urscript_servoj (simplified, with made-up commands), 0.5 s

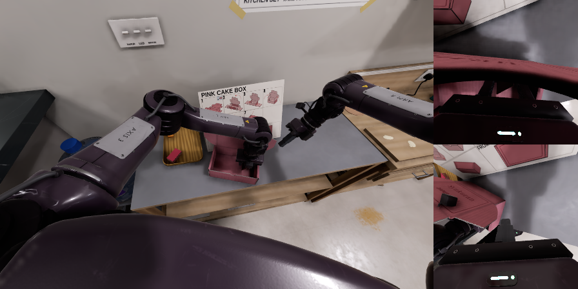R joints 96 35 -113 67 -69 42 99, 548 -181 143, -22 45 -87, 38 -78 -50, 0. L joints 81 0 -109 74 -67 -14 167, 486 -52 19, 18 1 -98, 3 -100 0, 46. Torso joints 754. Base. Head 13 54. Camera 128 14 654, 56 13 -82, 22 -98 0
right: servoj([1.6750, 0.6076, -1.9700, 1.1698, -1.2087, 0.7246, 1.7270])
right: rq_move(255)
left: servoj([1.4166, 0.0026, -1.8985, 1.2978, -1.1718, -0.2411, 2.9065])
left: rq_move(149)
set_torso([0.754])
set_base([0.000, 0.000, 0.0000])
set_head([0.2197, 0.9485])

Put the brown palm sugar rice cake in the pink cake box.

right: servoj([1.6721, 0.6060, -1.9695, 1.1697, -1.2066, 0.7222, 1.7291])
left: servoj([1.4595, 0.1162, -1.9097, 1.4259, -1.1651, -0.2392, 2.9145])
left: rq_move(148)
set_torso([0.755])
